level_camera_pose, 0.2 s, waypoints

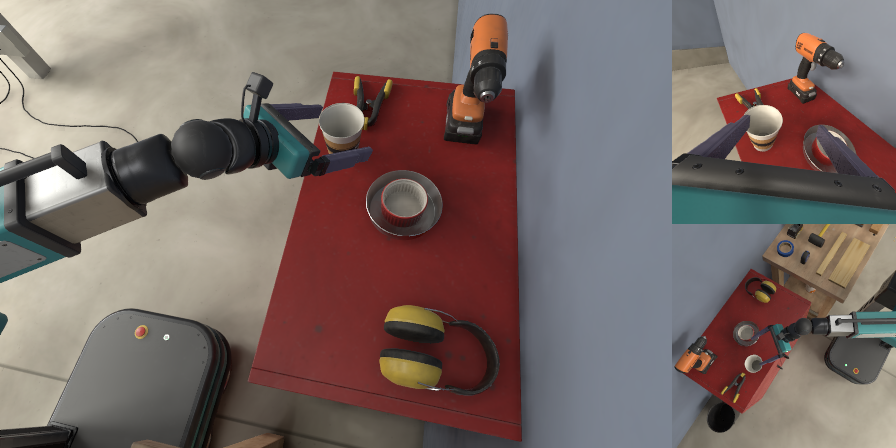R -21 517 437, 63 55 55, 66 0 -75, 124. Camera 671, -5 90 44, 100 5 0
R495629359563555555566500425124

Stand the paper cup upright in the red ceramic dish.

R488631364562555556568500426124
